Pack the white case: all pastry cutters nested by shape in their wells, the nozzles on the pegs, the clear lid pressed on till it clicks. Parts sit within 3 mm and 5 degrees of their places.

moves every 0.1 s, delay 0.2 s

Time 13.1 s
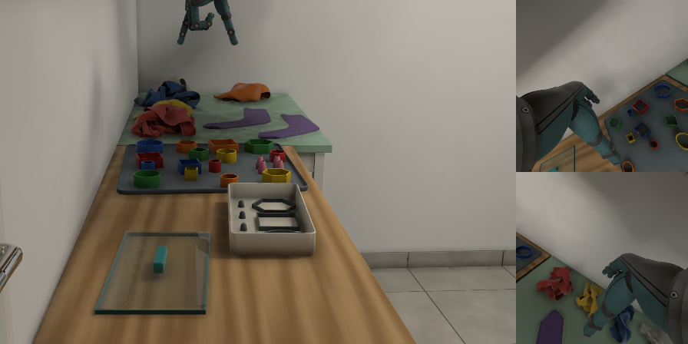C516 R462527780500600500401500489096t515488623i521606624m504606625r487607622e540466856 L471533630500600500599500511072t515512623i515395624m506456575r490460566e567479575

L495536497t500490500i500510500
L495536497500498500500t500491500i500510500
L495535497t500490500i500504500
L496536497500498500500t500490500i500504500
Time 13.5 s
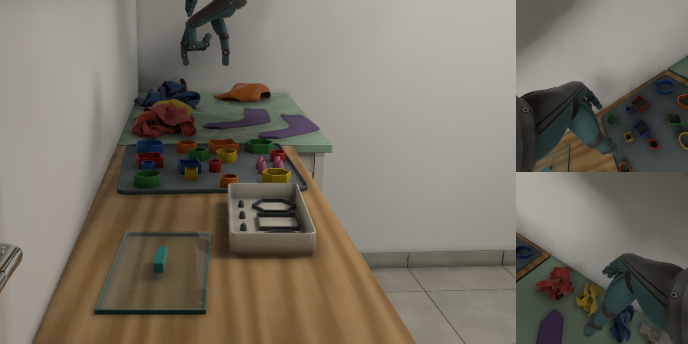C516 R462527780500600500401500489096t515488623i521606624m504606625r487607622e540466856 L469548629501600500599499513046t515496625i515415626m506456575r490460566e566488578

L496536497500498501500t500498500i500505500m500500499
L495536498500498501500t500488499i501517498m500500497r500500498
L495536498500498500500t500498500i500501500m500501500r500500501
L495535497500498500500t501488498i501508498m500500499r500500499
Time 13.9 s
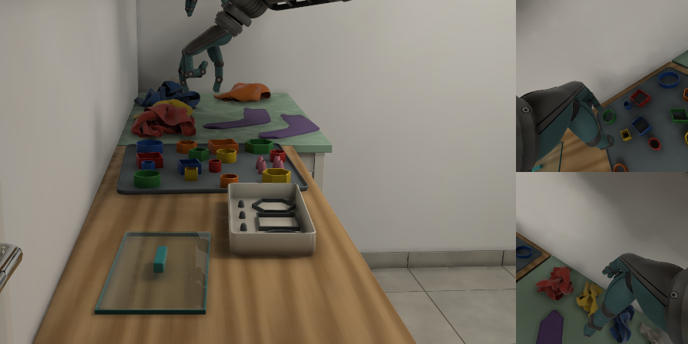C516 R462527780500600500401500489096t515488623i521606624m504606625r487607622e540466856 L467562627500600500599500516034t515488625i515422626m506456574r490460566e565495581

L495535497t500503500i499491501m500500502r500500501
L496535497500498501500
L495536498m500500501
L495536497500498500500i500498500e495516513
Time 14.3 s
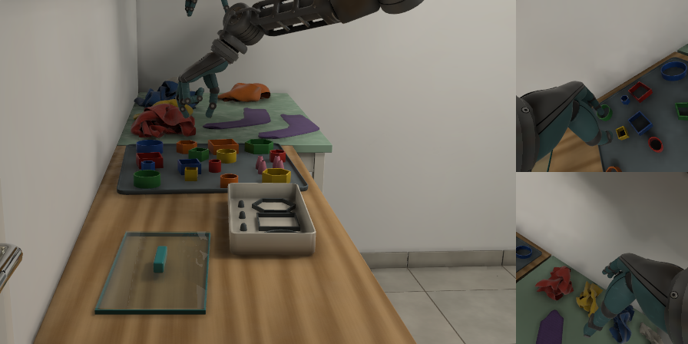C516 R462527780500600500401500489096t515488623i521606624m504606625r487607622e540466856 L465577626501600500598499518025t516481624i515426625m506456574r490460565e564503586

L495535497500498500500e494516513
L495534497e495516514
L496534498499498500500e496517515
L497522499
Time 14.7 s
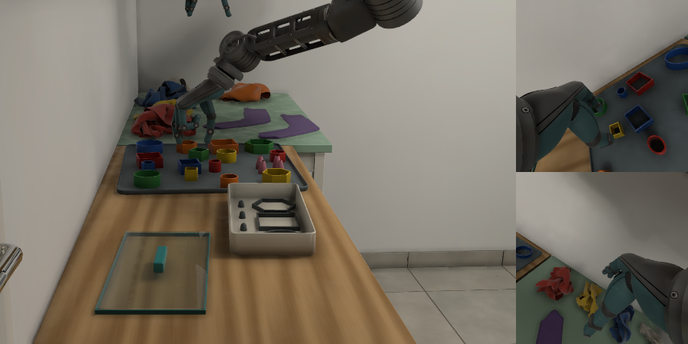C516 R462527780500600500401500489096t515488623i521606624m504606625r487607622e540465856 L463590625500600501598499521031t515485625i515421626m506456574r490460566e562508590

hold
L500500499500500501500
hold
hold
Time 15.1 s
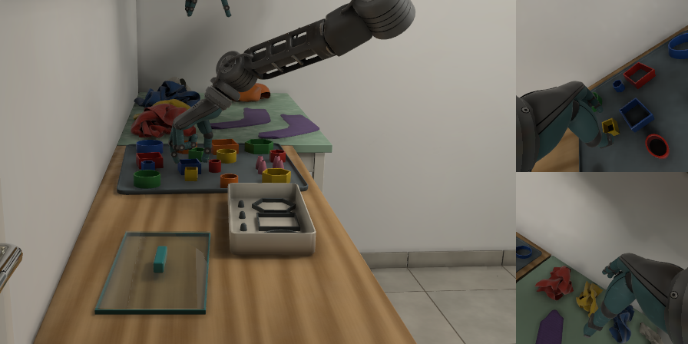C516 R462527780500600500401500489096t515488623i521606624m504606625r487607622e540465856 L461599624501600500597499522031t515485625i515421626m506457574r490460566e561513594

L500502499500505500500t500495500i500505500
L500504498500509500500t501490499i501509499m500500499r500500499
L500505498500511500500t500496500i500504500m501500500r500500501
L500505499500511500500t501489498i501511498m500500499r500500499
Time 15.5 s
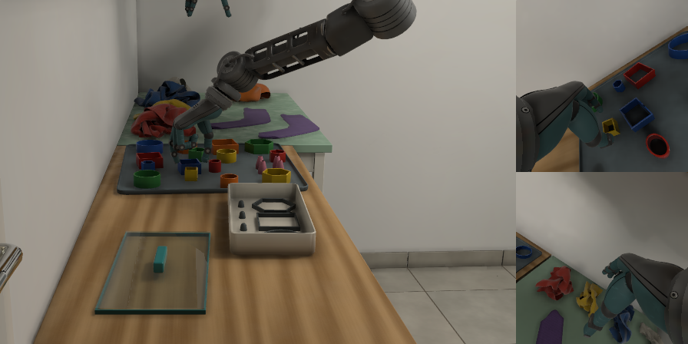C516 R462527780500600500401500489096t515488623i521606624m504606625r487607622e540465856 L462599624500600500598500520030t515485625i515422626m506457574r490460566e561513594

L501509499500507500500t499502500i499498500m500500501r500500501
L501512499
L501513501
L500510501
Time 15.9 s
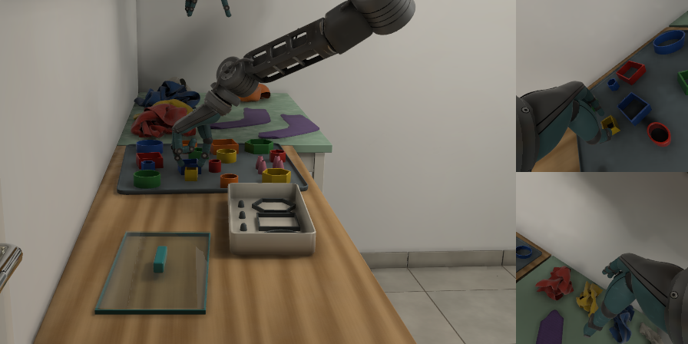C516 R462527779500600500401500489096t515488623i521606624m504606625r487607622e540465856 L462603623500600500600500506018t516476624i516430625m506457574r490460566e560511593

hold
hold
L500500500
hold
